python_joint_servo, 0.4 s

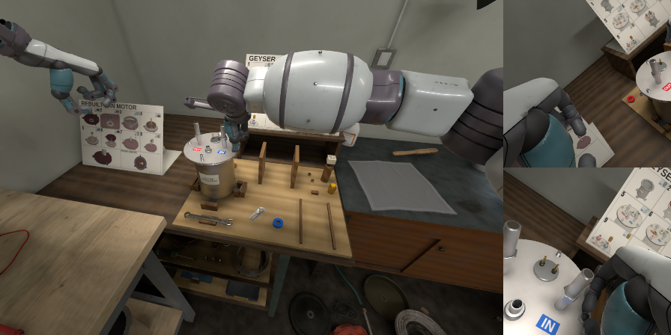R joints 124 15 -92 100 -122 86 -93, 738 160 230, 1 1 -100, 100 0 1, 0, tips 19 40 134, 30 66 135, 9 55 91. L joints 101 87 -49 109 89 -76 11, 633 514 370, 0 1 -100, -98 20 0, 16, tips 24 -33 133, 26 -83 135, 8 -55 93. Torso joints 416. Base. Head 11 40. Camera 227 15 578, 76 14 -64, 19 -98 0
right.servo_j([2.167, 0.258, -1.605, 1.744, -2.135, 1.493, -1.621])
right.gripper.move(0.000)
right.move_thumb(0.019, 0.040, 0.134)
right.move_index(0.030, 0.066, 0.135)
right.move_middle(0.009, 0.055, 0.091)
left.servo_j([1.757, 1.514, -0.853, 1.909, 1.557, -1.321, 0.197])
left.gripper.move(0.016)
left.move_thumb(0.024, -0.033, 0.133)
left.move_index(0.026, -0.083, 0.135)
left.move_middle(0.008, -0.055, 0.093)
torso.move(0.416)
base.move(0.000, 0.000, 0.000)
head.move(0.189, 0.694)

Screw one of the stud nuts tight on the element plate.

right.servo_j([2.167, 0.255, -1.606, 1.742, -2.136, 1.493, -1.620])
right.gripper.move(0.001)
right.move_thumb(0.025, 0.038, 0.133)
right.move_index(0.027, 0.068, 0.135)
right.move_middle(0.009, 0.055, 0.090)
left.servo_j([1.757, 1.514, -0.853, 1.907, 1.558, -1.321, 0.195])
left.gripper.move(0.015)
left.move_thumb(0.024, -0.034, 0.132)
left.move_middle(0.008, -0.054, 0.093)
